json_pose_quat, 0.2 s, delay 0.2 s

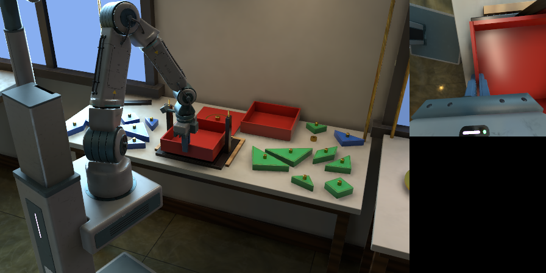R 399 -27 63, 1 0 -100, 95 31 0, 6. Base. Camera -656 -989 939, 67 55 -50, 64 -77 0
{"arm": {"position": [0.399, -0.027, 0.063], "rotation": [0.002, 0.588, 0.809, 0.001], "gripper": 0.006}, "base": [0.000, 0.000, 0.000]}

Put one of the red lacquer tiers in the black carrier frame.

{"arm": {"position": [0.400, -0.026, 0.055], "rotation": [0.006, 0.588, 0.809, 0.007], "gripper": 0.000}}
